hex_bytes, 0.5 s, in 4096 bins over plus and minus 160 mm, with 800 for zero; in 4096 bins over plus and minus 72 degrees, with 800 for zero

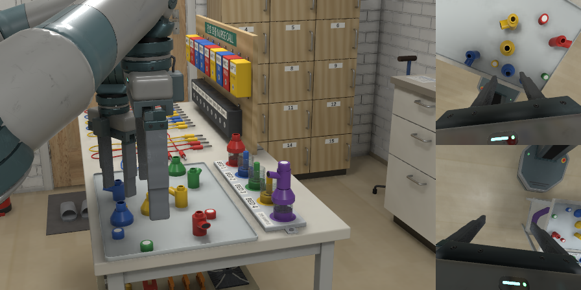R -92 289 693, 0 100 0, -23 0 97, 128. L -217 450 1095, -1 100 0, 73 1 -68, 64. Base. Camera 540, 0 31 95, 100 1 0

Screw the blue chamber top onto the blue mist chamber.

7FE8057FF8008008000007FC8008238008047FB7F1800800800
